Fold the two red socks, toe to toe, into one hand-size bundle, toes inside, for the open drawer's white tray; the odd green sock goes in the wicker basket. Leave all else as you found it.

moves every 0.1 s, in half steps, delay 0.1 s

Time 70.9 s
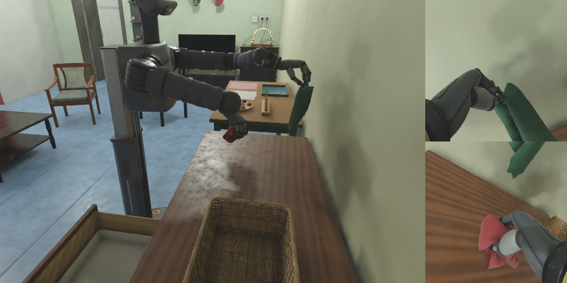C526 R533637550503600498583497444018t515528624i521562625m504561625r488556622l472557609e517575486 L599567527555582485421557521000t515463625i522449626m504450625r487453622l472451609e528558616

B501500484
B501500484
B501500483
B501500483
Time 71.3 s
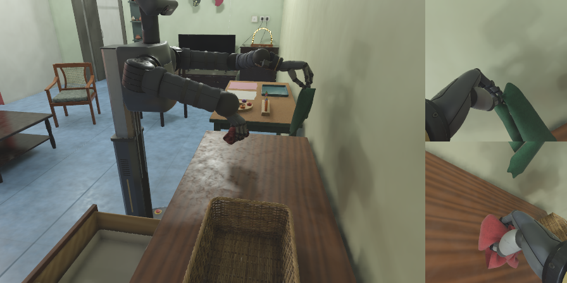C526 R534637544503600498580497440018t515528624i521562625m504561625r488556622l472557609e514575481 L599567517554582482422557525000t515463625i522449626m504450625r487453622l472451609e532558609

B501500483
B501500484
B501500486
B501500488
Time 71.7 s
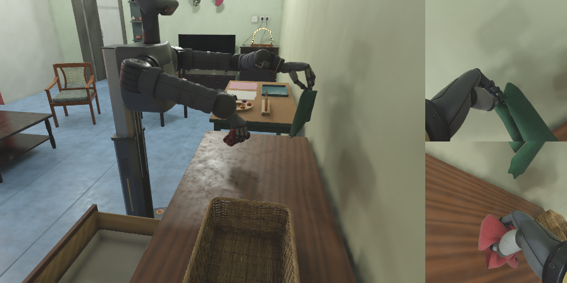C526 R534637539503600498577497437018t515528624i521562625m504561625r488556622l472557609e511575478 L598567510554582480423557529000t515463625i522449626m504450625r487453622l472451609e535558605

B500500490
B500500492
B500500495
B501500497
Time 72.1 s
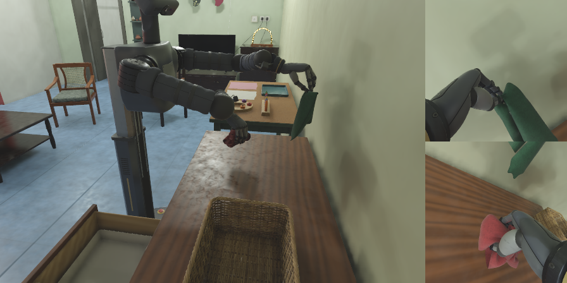C526 R534637536503600498575497434018t515528624i521562625m504561625r488556622l472557609e509575475 L596567505553582478424557531000t515463625i522449626m504450625r487453622l472451609e537558602

hold
B500500497
B500500495
B500500492
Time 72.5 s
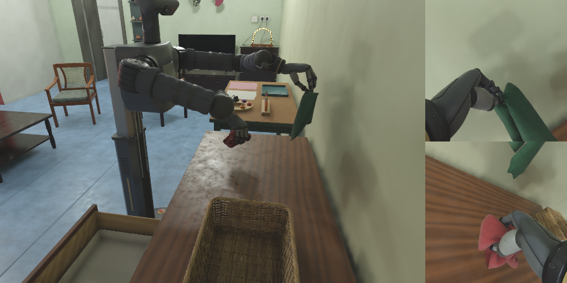C526 R534637535502600498575497434018t515528624i521562625m504561625r488556622l472557609e509575474 L596567504553582478424557531000t515463625i522449626m504450625r487453622l472451609e538558600

B501500489
B501500487
B501500485
B501500484
